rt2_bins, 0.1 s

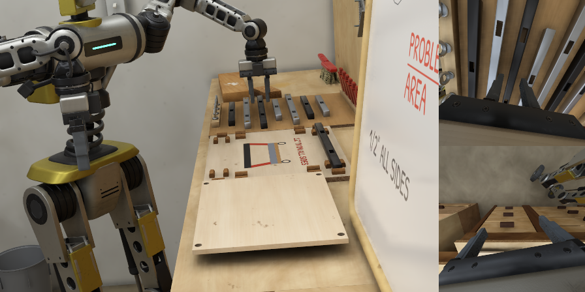R 359 -301 158, 0 0 -100, -77 64 1, 110. L 163 542 57, 0 0 -100, 80 60 0, 35. Base. Camera 1305 -1032 492, -62 73 -28, 78 62 -10

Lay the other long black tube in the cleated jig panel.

0 128 128 128 128 128 128 0 129 128 124 128 128 128 175 128 128 128
